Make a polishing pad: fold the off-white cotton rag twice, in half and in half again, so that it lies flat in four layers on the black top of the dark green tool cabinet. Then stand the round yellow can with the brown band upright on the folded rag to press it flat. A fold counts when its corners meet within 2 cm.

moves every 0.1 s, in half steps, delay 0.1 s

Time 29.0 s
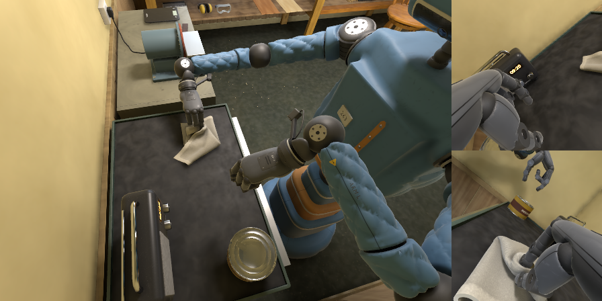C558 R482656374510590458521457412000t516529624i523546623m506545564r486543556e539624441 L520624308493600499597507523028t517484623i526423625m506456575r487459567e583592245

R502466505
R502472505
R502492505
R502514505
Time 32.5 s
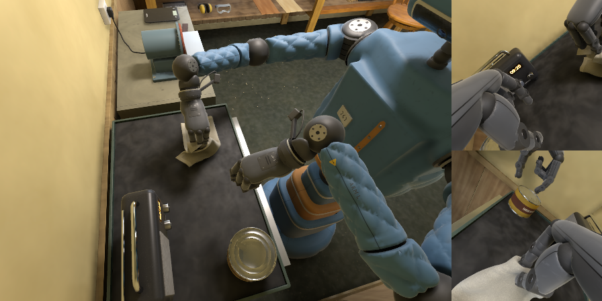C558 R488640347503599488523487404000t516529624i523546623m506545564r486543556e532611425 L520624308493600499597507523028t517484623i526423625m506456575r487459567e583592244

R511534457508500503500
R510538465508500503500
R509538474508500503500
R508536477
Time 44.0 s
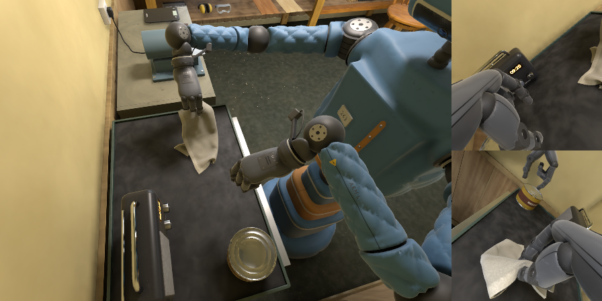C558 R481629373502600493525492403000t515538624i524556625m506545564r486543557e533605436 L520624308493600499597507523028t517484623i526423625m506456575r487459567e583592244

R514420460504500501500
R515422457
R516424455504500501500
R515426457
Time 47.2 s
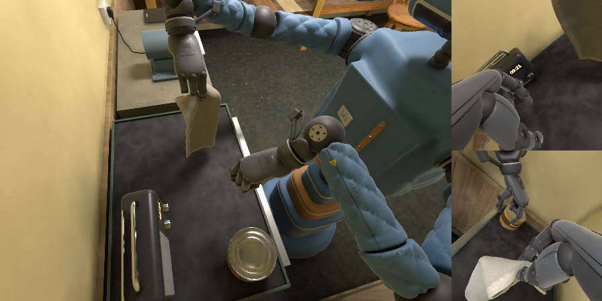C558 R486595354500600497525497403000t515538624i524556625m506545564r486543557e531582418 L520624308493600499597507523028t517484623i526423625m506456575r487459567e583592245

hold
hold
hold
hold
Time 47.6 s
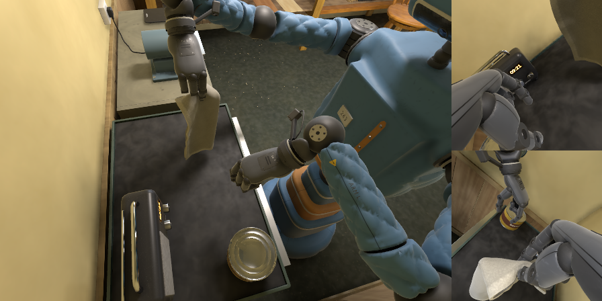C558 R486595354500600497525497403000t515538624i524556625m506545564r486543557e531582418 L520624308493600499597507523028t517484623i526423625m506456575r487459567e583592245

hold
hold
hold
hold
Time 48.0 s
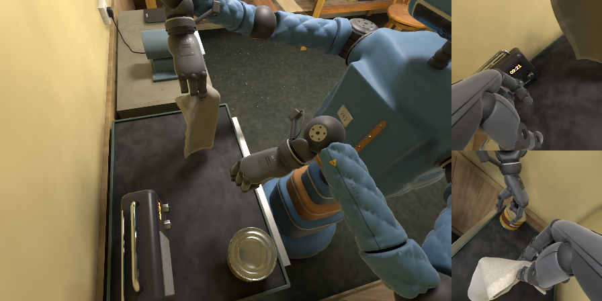C558 R486595354500600497525497403000t515538624i524556625m506545564r486543557e531582418 L520624308493600499597507523028t517484623i526423625m506456575r487459567e583592245

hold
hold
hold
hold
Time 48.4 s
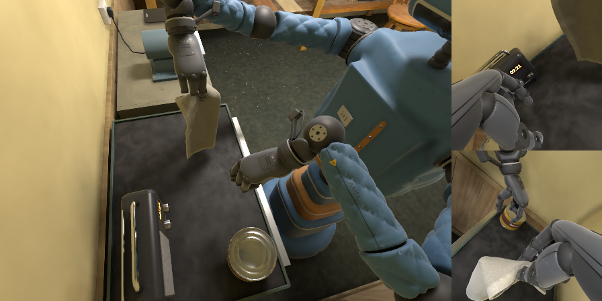C558 R486595354500600497525497403000t515538624i524556625m506545564r486543557e531582418 L520624308493600499597507523028t517484623i526423625m506456575r487459567e583592244

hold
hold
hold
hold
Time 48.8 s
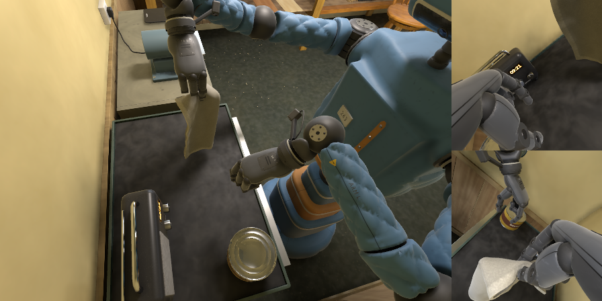C558 R486595354500600497525497403000t515538624i524556625m506545564r486543557e531582418 L520624308493600499597507523028t517484623i526423625m506456575r487459567e583592244

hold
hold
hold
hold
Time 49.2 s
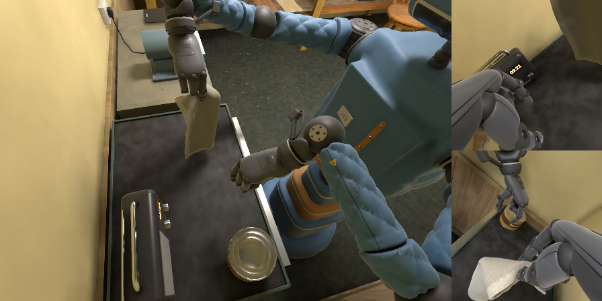C558 R486595354500600497525497403000t515538624i524556625m506545564r486543557e531582418 L520624308493600499597507523028t517484623i526423625m506456575r487459567e583592244

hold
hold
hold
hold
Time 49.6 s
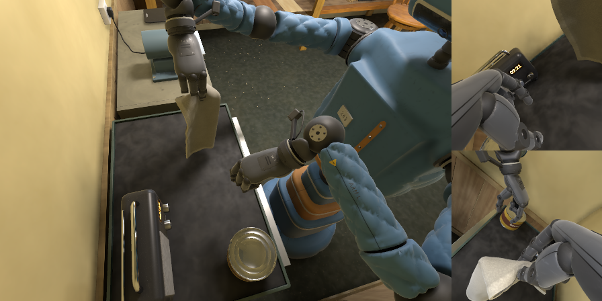C558 R486595354500600497525497403000t515538624i524556625m506545564r486543557e531582418 L520624308493600499597507523028t517484623i526423625m506456575r487459567e583592244

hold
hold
R505510491 L504498489500494500500
R509524480 L504498478501486498500
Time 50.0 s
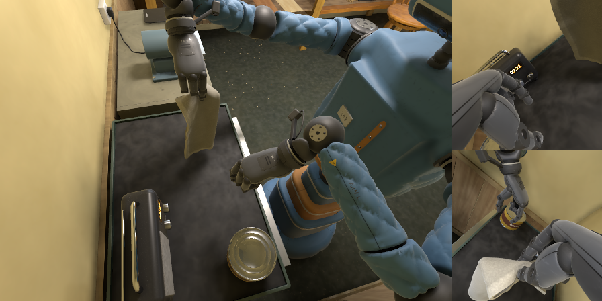C558 R486595354500600497525497403000t515538624i524556625m506545564r486543557e531582418 L520624308493600499597507523028t517484623i526423625m506456575r487459567e583592244

R510534472 L502498469501482498500
R509538467501500498500 L504498465501482498500
R513538462e498512480 L506498460501480498500
R515536457e501514479 L505498457501478498500e514494486
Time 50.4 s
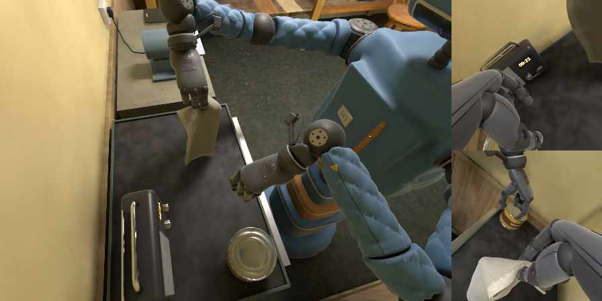C558 R487602348501600497525497403000t515538624i524556625m506545564r486543557e531587415 L520624302494600499594506534028t517484623i526423625m506456575r487459567e584592243

R517532453 L503496455501474498500
R518532449 L504498453501474498500
R515536450 L503498455501476498500
R515536450 L505498457501476498500
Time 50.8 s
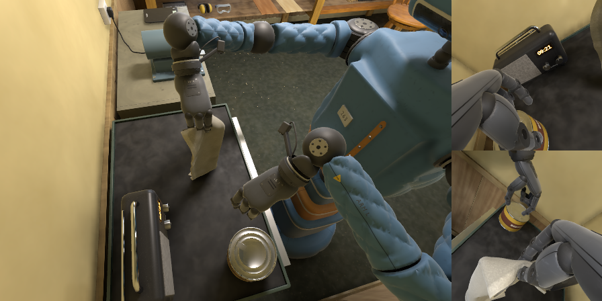C558 R490611338501600498525497403000t515538624i524556625m506545564r486543557e531590411 L521624291496600499586504551028t517484623i526423625m506456575r487459567e587592240

R517540453 L503498461501478498500
R515542457 L504498463501480498500
R515544459 L504498465501480498500
R515544459 L503498467501482498500
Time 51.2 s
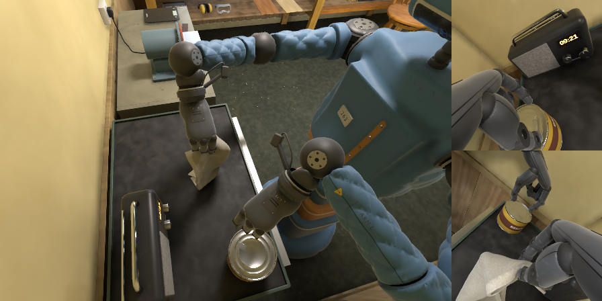C558 R493620327501600498525497403000t515538624i524556625m506545564r486543557e532595404 L521625282498600499576502565028t517484623i526423625m506456575r487459567e589592238

R515544459 L503498467501482498500e509484493
R514544460 L505496468501482498500e508472494
R513542462 L504496472500484500500
R513542464 L503498480500488500500
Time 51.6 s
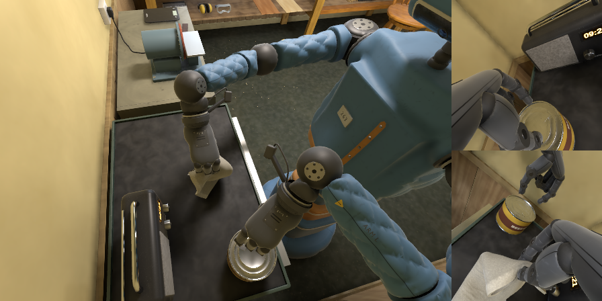C558 R495630317501600498525498403000t515538624i524556625m506545564r486543557e534599397 L522625274499600500567501575028t517484623i526423625m506456575r487459567e592589236

R514542467e512504466 L503498484501490498500
R513540469e511498468 L503496486501492498500e503488499
R509532474e514496467 L502496488500494500500e501484498
R510526478e513498469 L503496492500494500500e502486501
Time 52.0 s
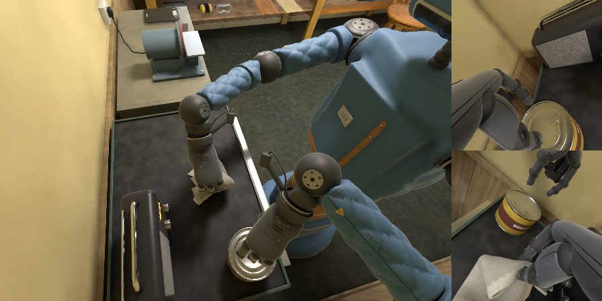C558 R497640309501600498525498403000t515538624i524556625m506545564r486543557e536601391 L522625270500600500560500580028t517484623i526423625m506456575r487459567e593588235

R507514487e509498480 L503498497
hold
hold
hold
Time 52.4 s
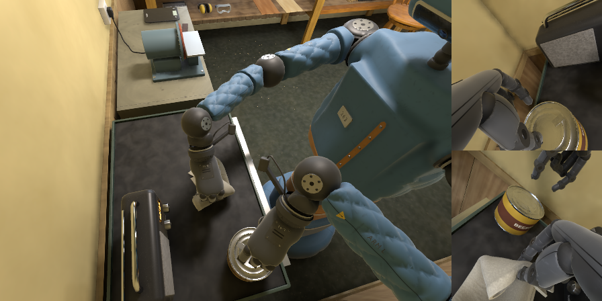C558 R498644305501600498525498403000t515538624i524556625m506545564r486543557e538601387 L522625268501600500558499581028t517484623i526423625m506456575r487459567e593586235

hold
hold
R504496506
R504496508
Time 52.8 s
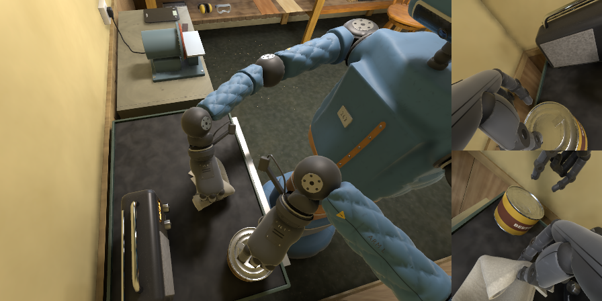C558 R498644306501600498525497403000t515538624i524556625m506545564r486543557e538601387 L522625268500600500558499581028t517484623i526423625m506456575r487459567e593586235

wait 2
L501496503
hold
R504490508
R501474515
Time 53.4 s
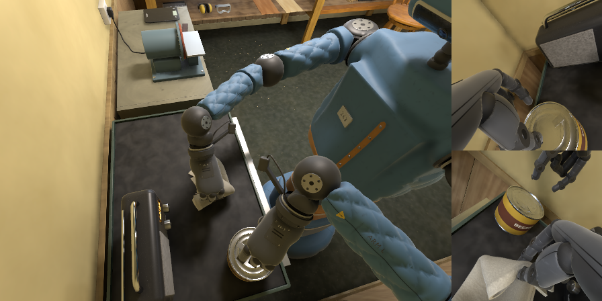C558 R498644306501600498525497403000t515538624i524556625m506545564r486543557e537601388 L522625268500600500558499581028t517484623i526423625m506456575r487459567e593586235

R498456523e492468516
R498438531e489458526
R496426537499498502500e489460526
R494422540e493466521
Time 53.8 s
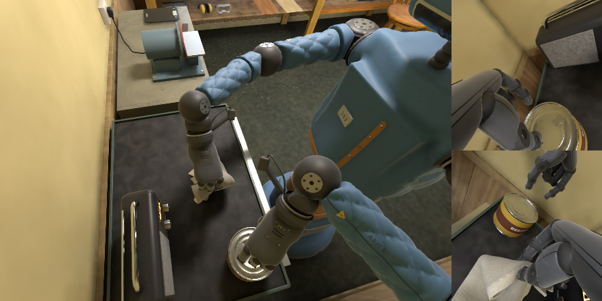C558 R497634311501600497525497403000t515538624i524556625m506545564r486543557e535595393 L522625268500600500558499581028t517484623i526423625m506456575r487459567e593586235

R493420544e494460523
R491422550
R489428562
R486432569
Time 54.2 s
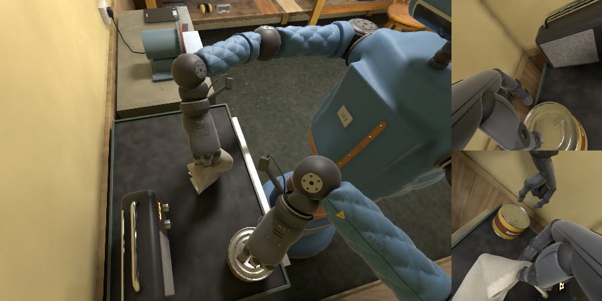C558 R494617320500600497525497403000t515538624i524556625m506545564r486543557e533587400 L522625268500600500558499581028t517484623i526423625m506456575r487459567e593586235

R484438575
R483442579
R483456583
R481474589
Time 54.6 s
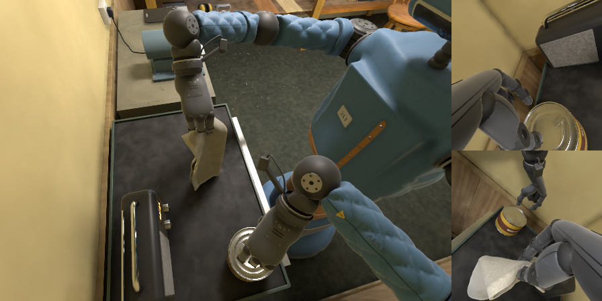C558 R490604337500600497525497403000t515538624i524556625m506545564r486543557e532582410 L522625269500600500558499581028t517484623i526423625m506456575r487459567e593586235

R479488595e498496554
R479496596
R480498593
R483502583
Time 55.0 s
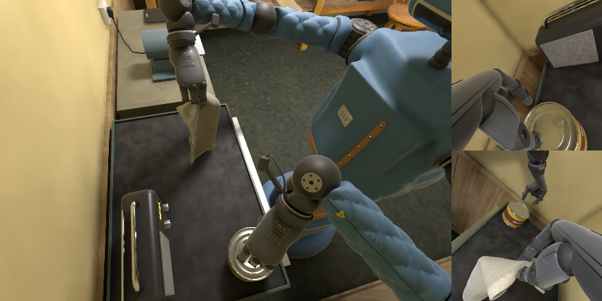C558 R485602357500600497525497403000t515538624i524556625m506545564r486543557e531581423 L522625269500600500558499581028t517484623i526423625m506456575r487459567e593586235

R484502575
R487504567
R489506562
R490510558
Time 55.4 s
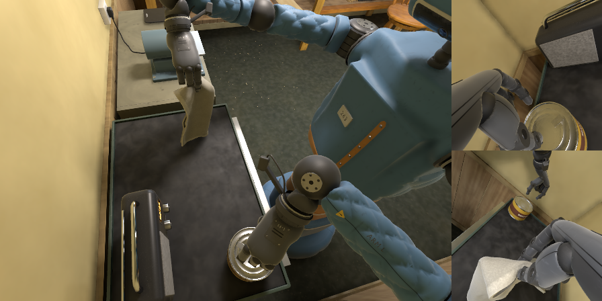C558 R481604373500600497525497403000t515538624i524556625m506545564r486543557e532583432 L522625269500600500558499581028t517484623i526423625m506456575r487459567e593586235

R490508552
R492506542e503494510
R496508522
R505516498
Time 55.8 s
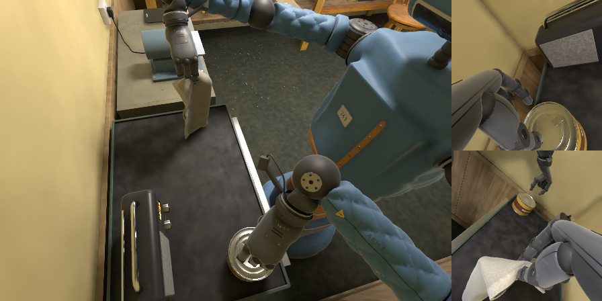C558 R478606383501600497525497403000t515538624i524556625m506545564r486543557e532583437 L522625269500600500558499581028t517484623i526423625m506456575r487459567e593586235

R511524476
R513526464
R515522457
R519518447
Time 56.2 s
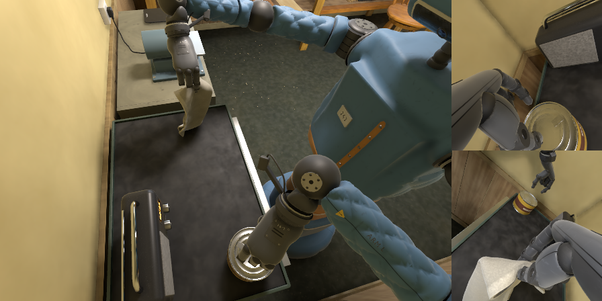C558 R480611377501600497525497403000t515538624i524556625m506545564r486543557e532586437 L522625269500600500558500581028t517484623i526423625m506456575r487459567e593586235

R519516441
R519514439
R519516441
R519518441
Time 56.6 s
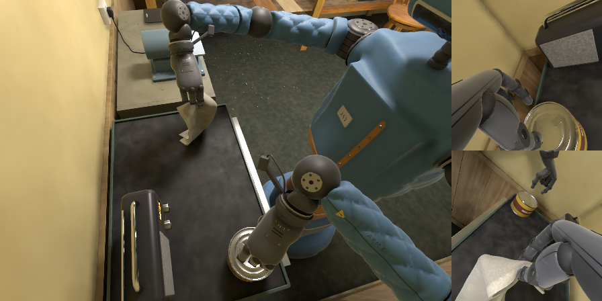C558 R483616364501600498526497403000t515538624i524556625m506545564r486543557e531589433 L522625269500600500558500581028t517484623i526423625m506456575r487459567e593586235

R519522441e497506467
R519526441
R519528441
R518530443
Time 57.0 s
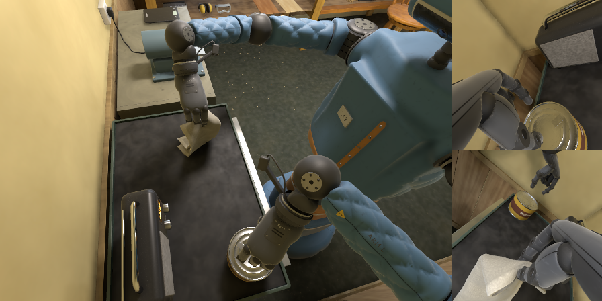C558 R486621351501600498526498403000t515538624i524556625m506545564r486543557e530591426 L522625269500600500558500581028t517484623i526423625m506456575r487459567e593586235

R518530443
R518532443
R519534445
R516536448
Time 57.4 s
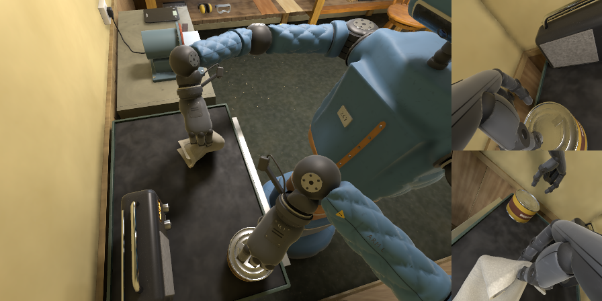C558 R490629338501600498526497403000t515538624i524556625m506545564r486543557e530595418 L522625269500600500558500581028t517484623i526423625m506456575r487459567e593586235

R515540450e504510459
R517542451e506508460
R515538450
R517540451
